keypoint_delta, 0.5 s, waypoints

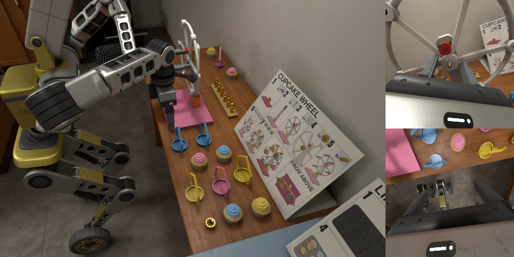R -84 539 621, 0 100 0, 29 0 -96, 110. L -25 511 916, 96 1 27, 23 51 -83, 53. Base. Camera 768, 0 70 72, 100 0 0

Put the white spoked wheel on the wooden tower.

R500500500 L512501502491478533509518467 B500500500
